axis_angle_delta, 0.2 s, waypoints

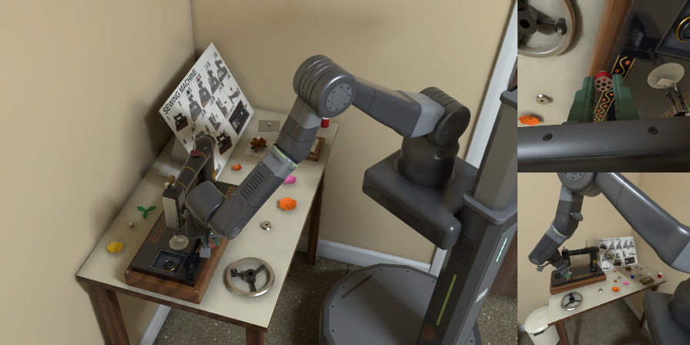R 272 576 122, 27 -18 -95, 59 81 2, 19. Base. Camera -559 1095 1231, 58 -47 -67, -63 -77 0

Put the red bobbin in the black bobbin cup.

position: 1.6 5.4 0.1; rotation: 0.16 0.11 -0.98 7.7; gripper: 1.4
